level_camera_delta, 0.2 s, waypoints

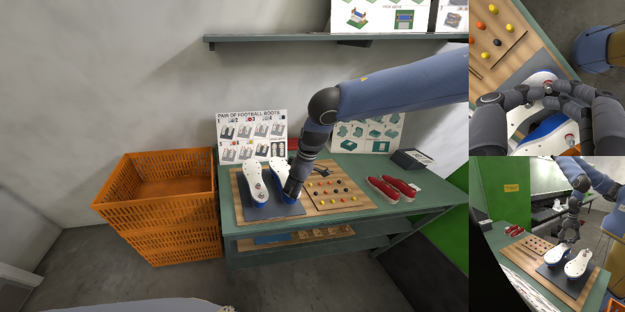R 234 507 396, 0 100 0, -60 0 -80, 3, tips 0 -15 158, 15 18 160, -15 3 156. Base. Camera 640, 0 64 77, 100 0 0

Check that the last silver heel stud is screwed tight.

R500500500500514500497t500515490i500484492m500496498 B500500500
